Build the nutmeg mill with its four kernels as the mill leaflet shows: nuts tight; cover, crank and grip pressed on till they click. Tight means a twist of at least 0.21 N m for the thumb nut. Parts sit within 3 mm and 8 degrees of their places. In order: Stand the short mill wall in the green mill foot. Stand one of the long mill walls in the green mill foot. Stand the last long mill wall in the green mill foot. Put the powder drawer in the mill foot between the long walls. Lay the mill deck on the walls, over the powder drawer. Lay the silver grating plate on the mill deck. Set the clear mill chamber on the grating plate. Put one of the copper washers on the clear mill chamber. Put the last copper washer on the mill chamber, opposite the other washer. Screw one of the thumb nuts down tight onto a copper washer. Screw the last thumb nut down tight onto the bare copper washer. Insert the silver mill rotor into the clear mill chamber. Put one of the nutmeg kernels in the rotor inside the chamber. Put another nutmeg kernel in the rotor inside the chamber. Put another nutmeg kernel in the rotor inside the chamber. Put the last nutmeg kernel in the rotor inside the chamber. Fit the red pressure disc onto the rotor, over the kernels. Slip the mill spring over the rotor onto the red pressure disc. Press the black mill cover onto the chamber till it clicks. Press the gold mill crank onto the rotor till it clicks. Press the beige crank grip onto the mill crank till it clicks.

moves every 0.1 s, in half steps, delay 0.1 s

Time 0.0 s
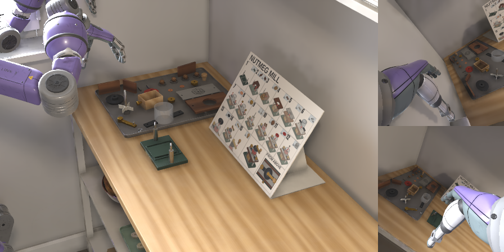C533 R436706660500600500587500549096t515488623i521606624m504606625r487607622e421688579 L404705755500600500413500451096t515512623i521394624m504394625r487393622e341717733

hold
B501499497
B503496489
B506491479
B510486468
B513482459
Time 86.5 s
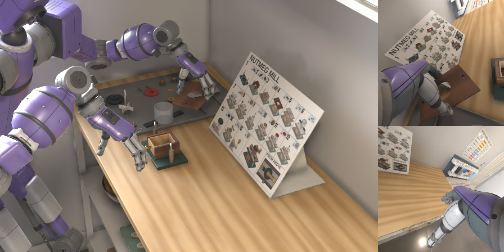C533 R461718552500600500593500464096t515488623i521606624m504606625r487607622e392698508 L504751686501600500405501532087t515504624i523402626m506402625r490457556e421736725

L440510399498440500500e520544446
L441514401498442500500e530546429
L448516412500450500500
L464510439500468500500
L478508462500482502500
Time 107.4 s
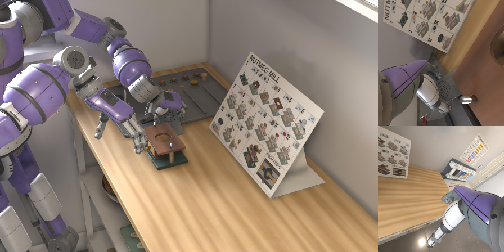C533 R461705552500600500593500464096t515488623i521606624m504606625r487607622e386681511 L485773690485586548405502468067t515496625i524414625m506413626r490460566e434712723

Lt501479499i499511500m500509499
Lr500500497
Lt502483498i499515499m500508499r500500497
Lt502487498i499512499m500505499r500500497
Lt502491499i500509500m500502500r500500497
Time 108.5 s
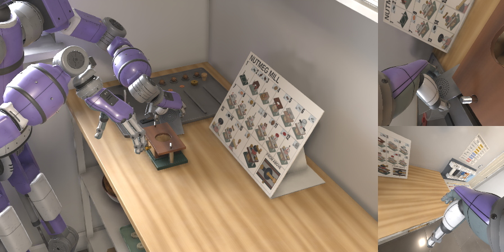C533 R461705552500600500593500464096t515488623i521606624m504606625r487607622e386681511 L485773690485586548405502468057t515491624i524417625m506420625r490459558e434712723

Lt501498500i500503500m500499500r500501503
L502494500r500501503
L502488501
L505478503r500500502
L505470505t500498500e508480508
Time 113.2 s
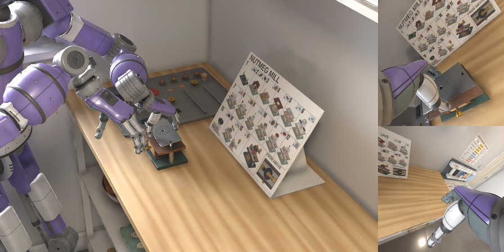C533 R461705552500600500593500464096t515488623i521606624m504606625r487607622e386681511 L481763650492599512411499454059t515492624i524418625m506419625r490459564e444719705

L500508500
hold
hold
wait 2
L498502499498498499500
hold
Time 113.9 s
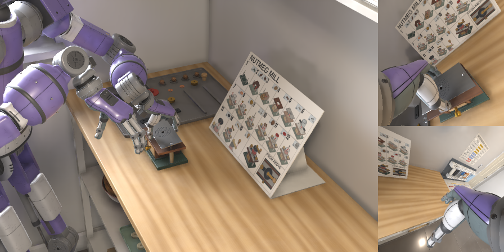C533 R461705552500600500593500464096t515488623i521606624m504606625r487607622e386681511 L481764649493599512411500453059t515492624i524417625m506419625r490459564e443719705

hold
L500502500
L500502500498500500500i500503500
L500504502498502500500
L500504502498502500500
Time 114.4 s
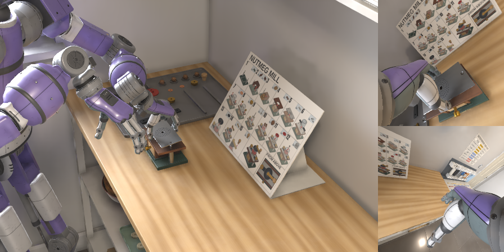C533 R461705552500600500593500464096t515488623i521606624m504606625r487607622e386681511 L481764649494599510412500453059t515492624i524417625m506419625r490459564e443719706

L500504500498500500500
hold
hold
L498504499499500502500
hold
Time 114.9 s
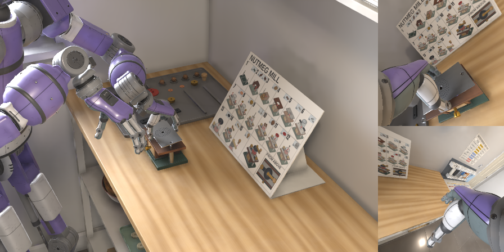C533 R461705552500600500593500464096t515488623i521606624m504606625r487607622e386681511 L481764650495599510412500453059t515492624i524418625m506419625r490459564e443719706

L500504500
L500504500
hold
hold
L498502499
hold
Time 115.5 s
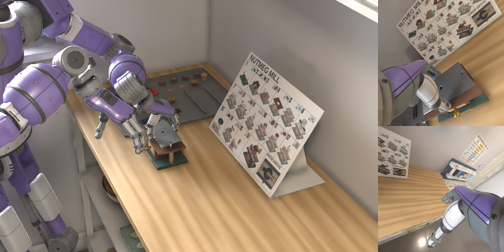C533 R461705552500600500593500464096t515488623i521606624m504606625r487607622e386681511 L481764649495599509412500453059t515492624i524418625m506419625r490459564e443719706

L500500498500502502500r500500501
hold
L500502498500502502500
L500502498502500501500
hold
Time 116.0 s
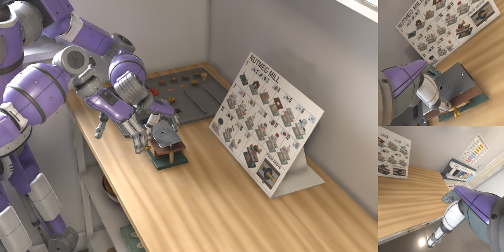C533 R461705552500600500593500464096t515488623i521606624m504606625r487607622e386681511 L481764649494599511411500454059t515492624i524417625m506419625r490459565e443719706

L500500500503500503500
Lr500500499
hold
L500502500
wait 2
L500500500502500501500
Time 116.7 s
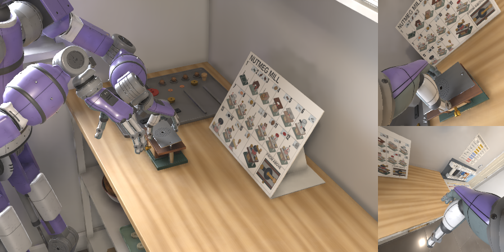C533 R461705552500600500593500464096t515488623i521606624m504606625r487607622e386681511 L481764649493599512411500454059t515492624i524417625m506419625r490459564e443719705

hold
L500500500502500501500
Lt500498500i500502500
Lt500499500i500501500
Lt500501500i500499500m500499500
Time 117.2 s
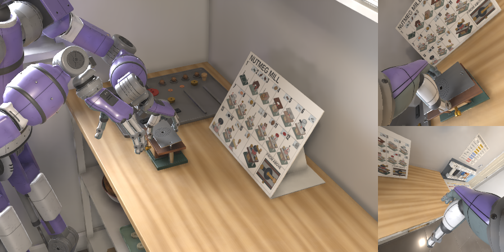C533 R461705552500600500593500464096t515488623i521606624m504606625r487607622e386681511 L481764649493599514411500454059t515493624i524418625m506419625r490459564e444719704

Li500498500m500498500
Li500499500m500499500
Lt500501500i500499500m500499500
Lt500503500i500497500m500497500
Lt500501500i500496500
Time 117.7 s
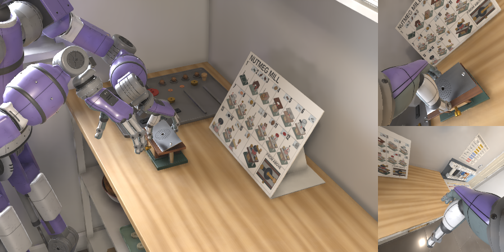C533 R461705552500600500593500464096t515488623i521606624m504606625r487607622e386681511 L481764649492599514411500454063t515494624i524415625m507416625r490459564e444719704

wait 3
Lm500501500
hold
hold
Lt500505500i500493500m500493500r500500501
Lt500508500i499488500m500488500
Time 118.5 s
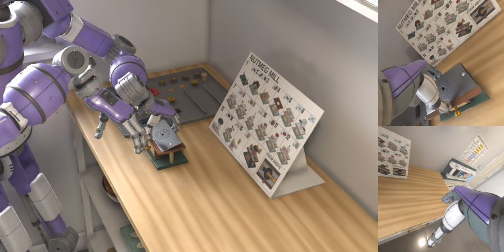C533 R461705552500600500593500464096t515488623i521606624m504606625r487607622e386681511 L481764649492599514411500454069t515496624i524411625m507412626r490459564e444719705

Li499488499m499488499r500500502
Li500497500m499495499
Li500502500m500501500
hold
Li500502500
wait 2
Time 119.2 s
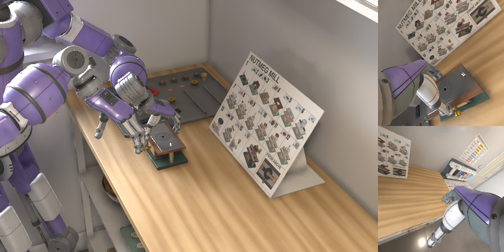C533 R461705552500600500593500464096t515488623i521606624m504606625r487607622e386681511 L481764649492599514411500454084t515503624i523404625m506404625r490459566e444719704

L497488530498492499500t500499500i500501500m500501500
L497476564495482497500
L497468596495472495500t500499500
L494470617493464496500e468446590
L492476628492460494500
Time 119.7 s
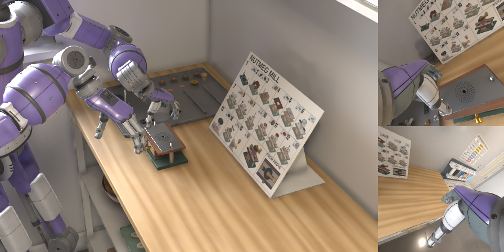C533 R461705552500600500593500464096t515488623i521606624m504606625r487607622e386681511 L480759665493599509420500441082t515502624i523405625m506405625r490459566e440715714

L493486631494460493500
L493498625494462493500
L494506617494462493500
L494510592496470493500
L497510563499480494500
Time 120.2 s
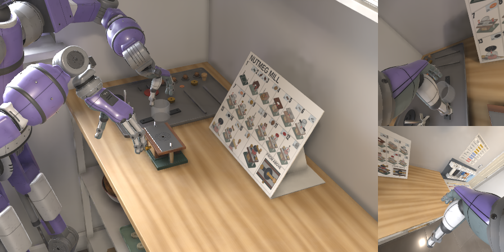C533 R461705552500600500593500464096t515488623i521606624m504606625r487607622e386681511 L478758700499600500448500415081t515501624i523405625m506405625r490459566e427689739

L498506533500488498500
hold
hold
hold
hold
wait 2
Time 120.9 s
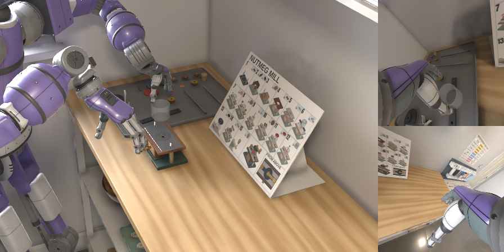C533 R461705552500600500593500464096t515488623i521606624m504606625r487607622e386681511 L478758704500600500452500412081t515501624i523405625m506405625r490459566e426686741

L499524504
L496544507
L495544505
L499532502t500497500i500504500m500503500
L500528502t500491500i500510500m500508500
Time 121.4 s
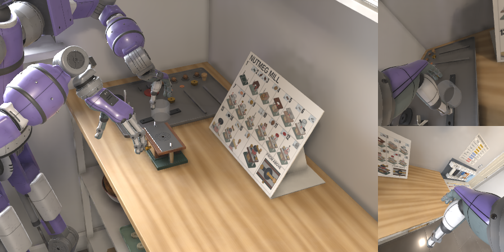C533 R461705552500600500593500464096t515488623i521606624m504606625r487607622e387681511 L477767705500600500452500412080t515501624i523406625m506406625r490459566e426690740

L500524500t500488500i500512500m500512500
L500514500t500495500i500506500m500506500
Lt500496500i500504500m500505500
Lt500496500m500501500
Lt500489500i500506500m500504499r500500498
Lt501483499i499509500m500507499r500500497
Lt501482499i499509500m500508499r500500497
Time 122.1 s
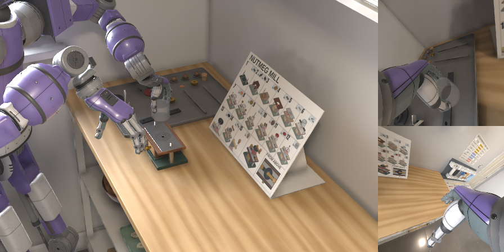C533 R461705552500600500593500464096t515488623i521606624m504606625r487607622e386681511 L477770705500600500452500412061t515491624i524416625m506415625r490459564e425693739

Lt501482499i499511500m500509499r500500497
Lt501482498r500500497
Lr500500497
Li499510499r500500497
hold
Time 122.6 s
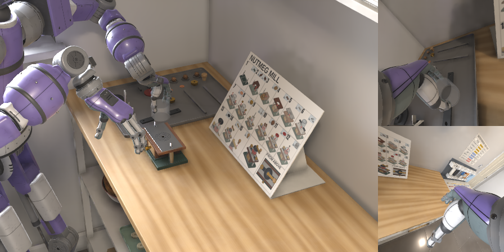C533 R461705552500600500593500464096t515488623i521606624m504606625r487607622e386681511 L477770705500600500452500412060t515491624i524417626m506416625r490459559e425693739

Lr500499497
L500500500
L500488500
L500474500r500499499
L500464500
L500462500
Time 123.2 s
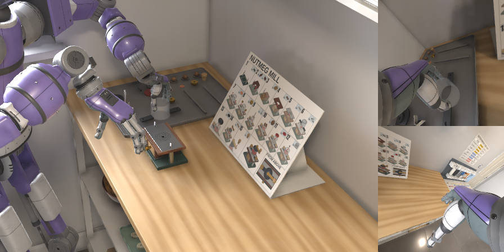C533 R461705552500600500593500464096t515488623i521606624m504606625r487607622e387681511 L477767705500600500452500412060t516491624i524417625m506416625r490458556e426689740

L500474500
hold
hold
hold
L501474494500504500500
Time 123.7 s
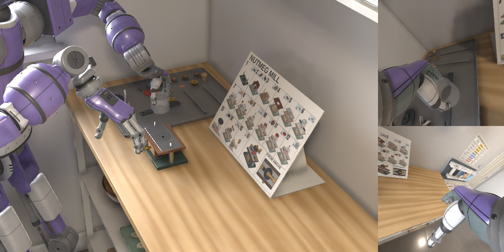C533 R461705552500600500593500464096t515488623i521606624m504606625r487607622e386681511 L477762705500600500452500412060t516491624i524417625m506416625r490457556e426687741

L500450484500512500500
L504448464500530500500
L504460448498548500500
L505464437498560500500
L505468435500562500500
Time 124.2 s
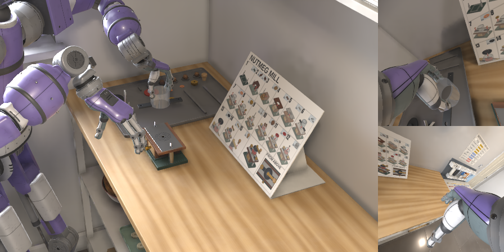C533 R461705552500600500593500464096t515488623i521606624m504606625r487607622e387681511 L478751694500600499426500433060t516491624i524417625m506416625r490457556e426680742

L506474439500562500500
L504480441498562499500
L504484441498562499500
L505490437498562500500
L506494433498562500500
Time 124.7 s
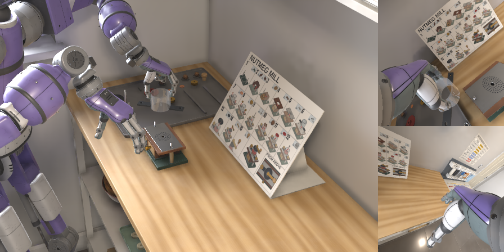C533 R461705552500600500593500464096t515488623i521606624m504606625r487607622e387681511 L479746679500600500402500479060t516491624i524417625m506416625r490457556e426677742

L506498431498562500500
L505502429498562499500
L507506426498560499500e515544484
L506508424498558500500
L506508431498552500500
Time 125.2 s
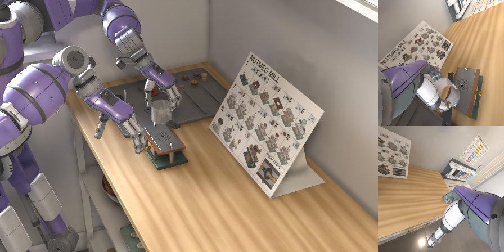C533 R461705552500600500593500464096t515488623i521606624m504606625r487607622e386681511 L481746658499600499409500541060t516491624i524417625m506416625r490457556e430689738

L503510446498540500500
L503508462500526500500
L501504479500514498500
hold
hold
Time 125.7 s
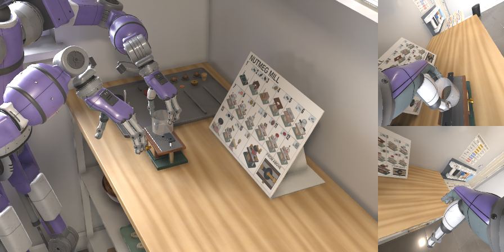C533 R461705552500600500593500464096t515488623i521606624m504606625r487607622e386681511 L482748649499600499420500560060t516491624i524417625m506416625r490457556e433696734

hold
hold
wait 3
L502500501500498502500
L502506501
L500510500
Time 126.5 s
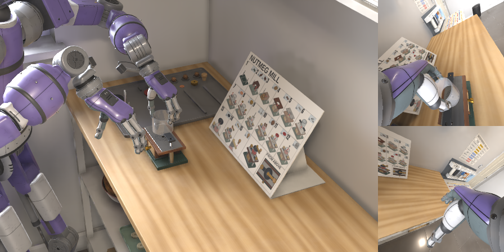C533 R461705552500600500593500464096t515488623i521606624m504606625r487607622e386681511 L482748649499600499419500559060t516491624i524417625m506416625r490457556e433696734

L500512500
L500510500
L500510500
L500510500
hold
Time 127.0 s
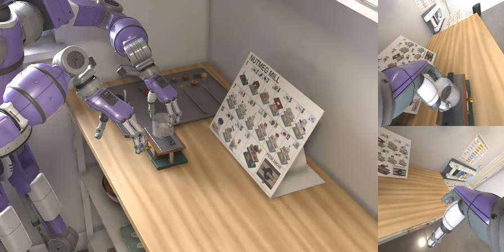C533 R461705552500600500593500464096t515488623i521606624m504606625r487607622e386681511 L482751649499600499419500559060t516491624i524417625m506416625r490457556e432698733

hold
hold
L500510500
L500520500
L500518500
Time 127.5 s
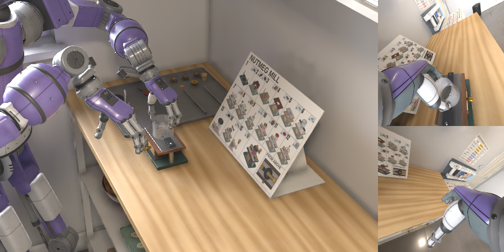C533 R461705552500600500593500464096t515488623i521606624m504606625r487607622e386681511 L482754649499600499419500559060t516491624i524417625m506416625r490457556e432699733

hold
hold
L498500500
hold
hold
Lt500486499i499507499m500506499
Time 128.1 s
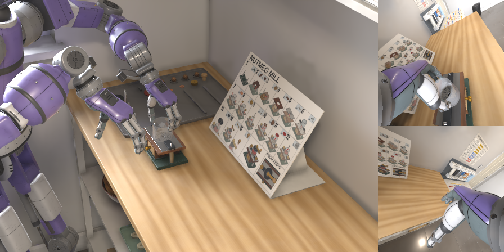C533 R461705552500600500593500464096t515488623i521606624m504606625r487607622e386681511 L482754649499600499419500559061t515492624i524416625m506416625r490457556e432699733

L500500502t500495500i500502500m500502500
L500502502t500501500i500499500m500499500
Lt500501500i500499500m500499500
Lt500502500i500499500m500498500
Lt500502500i500498500m500498500
Lt500505500i500494500m500495500r500501502
Lt500506500i500492500m500493500r500501505
Lm500495500r500502506
Li500498500r500501506
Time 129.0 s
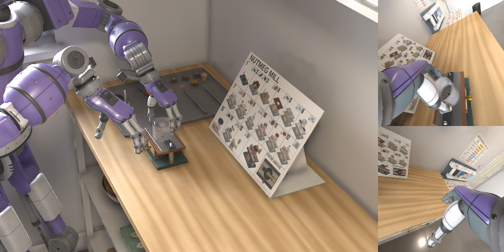C533 R461705552500600500593500464096t515488623i521606624m504606625r487607622e386681511 L482755649499600499419500559076t516499624i524408625m506408625r490459559e432699733

Lt499501500r500501505
hold
Lr500500502
hold
hold
L500482500
